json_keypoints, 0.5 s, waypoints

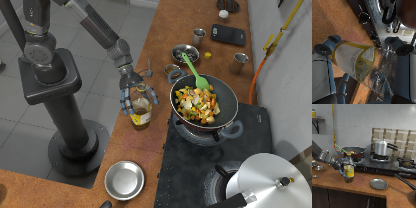R 321 -428 124, 5 -82 -57, -68 -45 58, 138, tips 0 -79 146, 74 0 146, 0 75 147, -75 0 147. Camera 94 -923 885, 31 51 -80, 90 -43 7
{"arm": {"points": [315.1, -329.8, 192.5, 375.1, -392.9, 78.2, 267.6, -463.7, 170.2], "thumb": [0.0, -79.2, 146.5], "index": [74.1, 0.0, 146.5], "middle": [0.0, 75.0, 146.7], "ring": [-75.0, 0.0, 146.7]}}

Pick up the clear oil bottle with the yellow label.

{"arm": {"points": [315.0, -329.8, 192.5, 369.5, -396.6, 83.0, 273.2, -460.0, 165.4], "thumb": [0.0, -70.4, 146.7], "index": [64.9, 0.0, 146.5], "middle": [0.0, 66.0, 146.7], "ring": [-66.0, 0.0, 146.7]}}
